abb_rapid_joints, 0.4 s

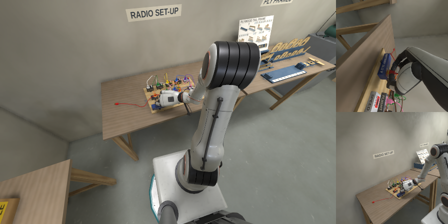R joints 20 20 132 -70 -69 -3, 587 37 53, 72 14 -68, -6 99 14, 1, tips 24 51 154, 27 83 156, 9 64 89, -15 61 80, -32 59 73. Torso joints 508. Base. Camera 11 138 715, 57 -14 -81, -25 -97 0
MoveAbsJ [20.1,19.6,131.6,-70.2,-68.5,-2.8], vmax, fine, tool0;
g_MoveTo 0.6;
Set_thumb [24.0,51.4,153.8];
Set_index [26.9,83.0,156.4];
Set_middle [9.5,63.7,89.0];
Set_ring [-14.6,61.1,79.5];
Set_little [-31.5,58.9,72.6];
Set_torso [507.9];
Set_base [0.0,0.0,0.0];

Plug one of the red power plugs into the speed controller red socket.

MoveAbsJ [20.1,18.8,131.6,-70.7,-68.5,-1.7], vmax, fine, tool0;
g_MoveTo 0.0;
Set_thumb [29.2,73.0,143.8];
Set_index [29.5,61.3,142.9];
Set_middle [9.4,63.7,89.4];
Set_ring [-15.1,60.6,79.6];
Set_little [-31.0,59.0,73.5];
Set_base [0.0,-0.1,0.0];
